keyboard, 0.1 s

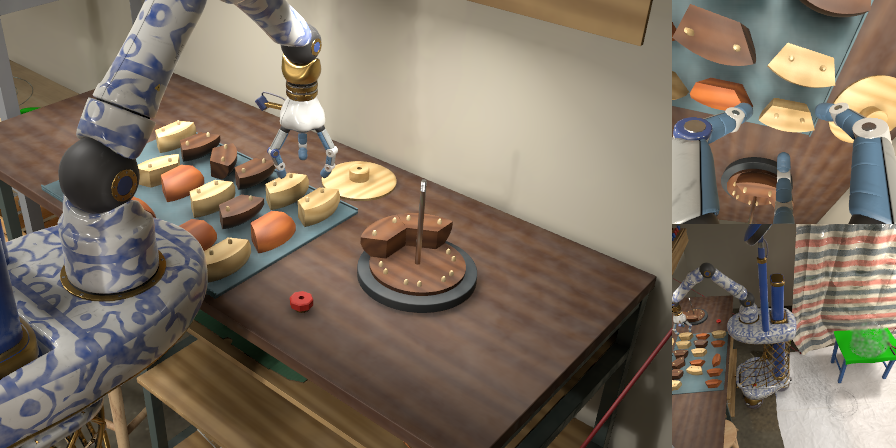R -56 798 1449, 1 100 -1, 84 0 54, 79, tips 0 -48 147, 41 24 147, -41 23 147. Base. Camera 918, 1 54 84, 100 -1 0

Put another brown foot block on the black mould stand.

> a9 f1 w11 e9
